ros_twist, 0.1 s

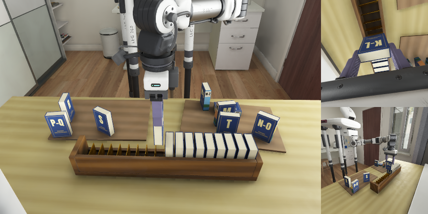R 805 -204 939, 1 0 -100, -95 31 -1, 60. Base. Camera 1212 -307 1259, -78 21 -59, 27 96 -2

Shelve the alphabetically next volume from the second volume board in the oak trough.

twist: {linear: {x: 0.006, y: 0.006, z: -0.133}, angular: {x: 0.00, y: 0.00, z: 0.00}}
gripper: {position: 0.053}
cmd_vel: {linear: {x: 0.000, y: 0.000}, angular: {z: 0.00}}
